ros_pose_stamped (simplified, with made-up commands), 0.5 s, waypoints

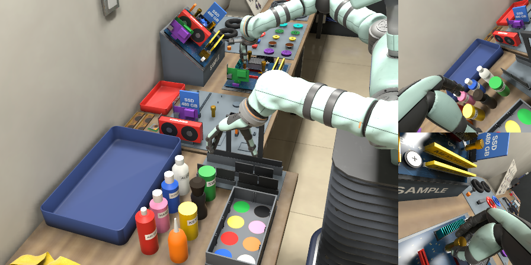R 605 -385 65, 0 0 -100, 38 -92 0, 15, tips 12 24 105, 21 50 106, 5 53 106. L 424 407 233, -6 0 -100, -100 0 6, 81, tips 13 10 103, 18 -89 104, 3 -90 105. Base. Camera 215 1151 841, 30 -76 -58, -94 -34 -4
right_pose: {position: {x: 0.6052, y: -0.3848, z: 0.0651}, orientation: {x: -0.981, y: -0.196, z: 0.002, w: 0.001}}
right_gripper: {position: 0.0154}
right_thumb: {thumb_x: 0.0122, thumb_y: 0.0239, thumb_z: 0.1046}
right_index: {index_x: 0.0207, index_y: 0.0502, index_z: 0.1057}
right_middle: {middle_x: 0.0052, middle_y: 0.0535, middle_z: 0.1057}
left_pose: {position: {x: 0.4244, y: 0.4072, z: 0.2334}, orientation: {x: 0.708, y: -0.705, z: -0.021, w: 0.021}}
left_gripper: {position: 0.0806}
left_thumb: {thumb_x: 0.0127, thumb_y: 0.0103, thumb_z: 0.1033}
left_index: {index_x: 0.0178, index_y: -0.0890, index_z: 0.1043}
left_middle: {middle_x: 0.0034, middle_y: -0.0895, middle_z: 0.1053}
base: {forward: 0.0000, left: 0.0000, turn_left: 0.000}

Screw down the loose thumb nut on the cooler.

right_pose: {position: {x: 0.6030, y: -0.3830, z: 0.0650}, orientation: {x: -0.738, y: -0.675, z: 0.002, w: 0.003}}
right_gripper: {position: 0.0232}
right_thumb: {thumb_x: 0.0122, thumb_y: 0.0211, thumb_z: 0.1046}
right_index: {index_x: 0.0197, index_y: 0.0575, index_z: 0.1058}
right_middle: {middle_x: 0.0052, middle_y: 0.0571, middle_z: 0.1056}
left_pose: {position: {x: 0.4242, y: 0.4067, z: 0.2339}, orientation: {x: 0.709, y: -0.705, z: -0.017, w: 0.021}}
